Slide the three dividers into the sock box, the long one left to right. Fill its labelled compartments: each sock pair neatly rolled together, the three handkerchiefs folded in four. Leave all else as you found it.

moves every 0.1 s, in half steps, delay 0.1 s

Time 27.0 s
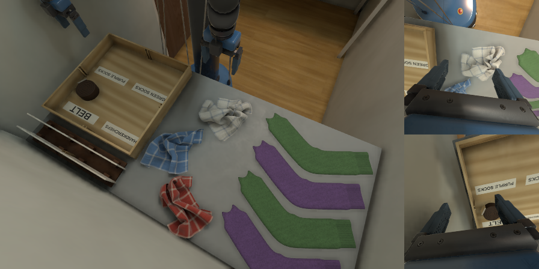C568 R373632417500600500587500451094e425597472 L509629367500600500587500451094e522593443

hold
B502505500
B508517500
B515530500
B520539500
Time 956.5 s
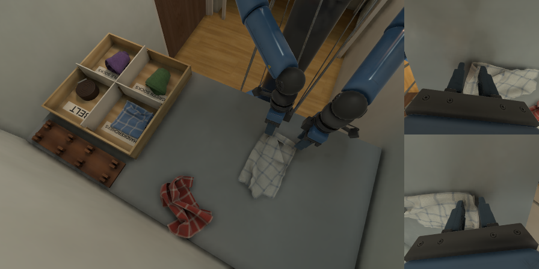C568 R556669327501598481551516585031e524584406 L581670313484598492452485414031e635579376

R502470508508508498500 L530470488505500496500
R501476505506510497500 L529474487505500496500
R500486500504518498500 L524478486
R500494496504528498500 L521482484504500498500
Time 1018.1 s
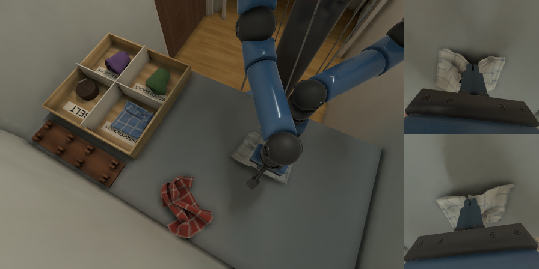C568 R542661290503600507413500550002e530591365 L557660315494599491586501448002e630600360

R500468500 L500466500
R500480500 L500478500
R500494500
R500498500
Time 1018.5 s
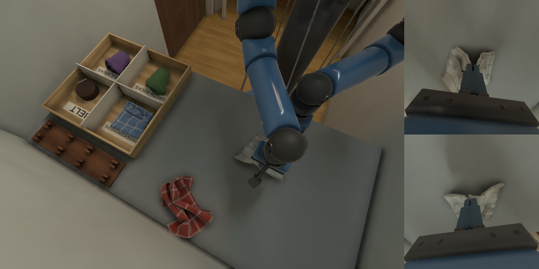C568 R542656290503600507413499550002e529591365 L557656315494599491586500448002e630600360

hold
hold
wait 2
R500490500e500492500 L500490500e498490499
R500474500e500474500 L500474500e498474499
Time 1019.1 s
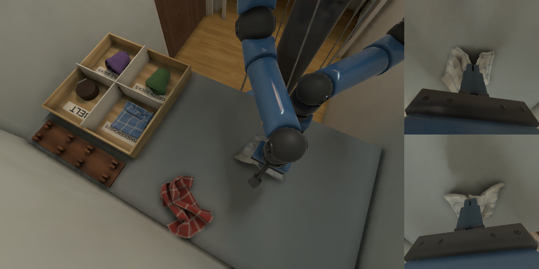C568 R542655290503600507413500550002e529590366 L557655315494599491586500448002e630599360

R500458500e500462500 L500458500e498462499
R500450500e499460502 L499450502e498458499
R500452500e499460502 L499452502e498460499
R500458500e499460502 L500456500e498460499
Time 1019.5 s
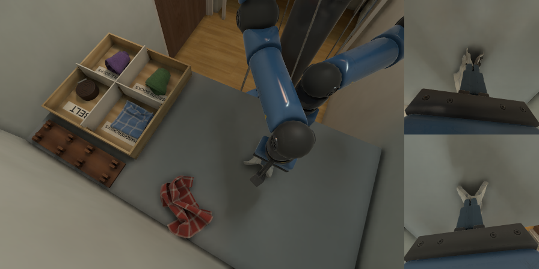C568 R542645290503600507413500550002e529582366 L557645316494599491586500448002e630591359

R500460500e500460500 L502460501e500460500
R500468500e500460500 L502468501e500460500
R500482500e500470500 L500484500e500470500
hold
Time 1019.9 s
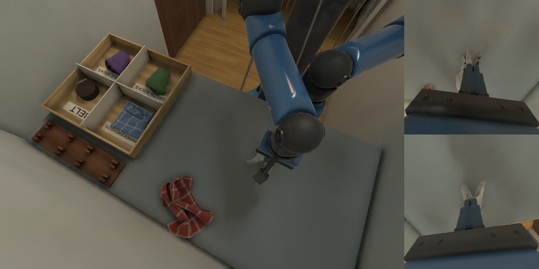C568 R542639290503600507413500550002e529574365 L557638316494599491586500448002e630582360

L500500500
hold
hold
hold
